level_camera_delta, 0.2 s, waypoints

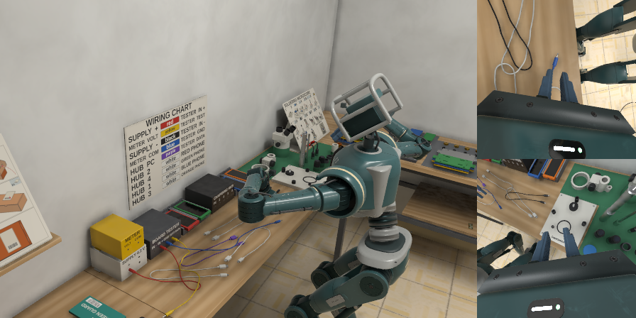R 491 828 2045, -67 74 -5, -7 1 100, 26. L 181 998 1655, 39 87 31, 64 -1 -77, 16. Base. Camera 1087, 2 43 90, 100 -4 0

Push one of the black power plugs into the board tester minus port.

L501500507500499499504 B500500500
